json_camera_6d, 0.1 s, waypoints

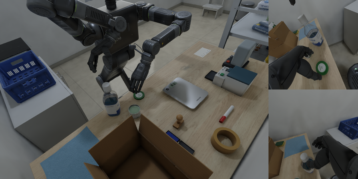R -152 -99 711, 16 98 6, -99 16 -2, 62, tips 15 9 124, 21 85 125, 4 86 126, -12 86 122, -27 88 109. L 18 -28 865, 1 66 75, 56 -63 54, 86, tips 15 2 125, 21 -98 125, 4 -100 126, -13 -99 122, -27 -98 106. Camera 1596, -9 -69 -71
{"right": {"position": [-0.152, -0.099, 0.711], "rotation": [0.034, 0.059, -0.998, -0.986, 0.164, -0.024], "gripper": 0.062, "thumb": [0.015, 0.009, 0.124], "index": [0.021, 0.085, 0.125], "middle": [0.004, 0.086, 0.126], "ring": [-0.012, 0.086, 0.122], "little": [-0.027, 0.088, 0.109]}, "left": {"position": [0.018, -0.028, 0.865], "rotation": [-0.825, -0.418, 0.380, 0.565, -0.626, 0.538], "gripper": 0.086, "thumb": [0.015, 0.002, 0.125], "index": [0.021, -0.098, 0.125], "middle": [0.004, -0.100, 0.126], "ring": [-0.013, -0.099, 0.122], "little": [-0.027, -0.098, 0.106]}}

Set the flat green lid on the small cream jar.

{"right": {"position": [-0.151, -0.099, 0.711], "rotation": [0.029, 0.065, -0.997, -0.987, 0.163, -0.018], "gripper": 0.062, "thumb": [0.015, 0.009, 0.125], "index": [0.021, 0.086, 0.125], "middle": [0.004, 0.085, 0.126], "ring": [-0.012, 0.086, 0.122], "little": [-0.027, 0.087, 0.110]}, "left": {"position": [0.019, -0.021, 0.874], "rotation": [-0.784, -0.394, 0.479, 0.614, -0.606, 0.506], "gripper": 0.087, "thumb": [0.015, 0.004, 0.125], "index": [0.021, -0.098, 0.126], "middle": [0.004, -0.099, 0.126], "ring": [-0.013, -0.099, 0.122], "little": [-0.028, -0.100, 0.105]}}
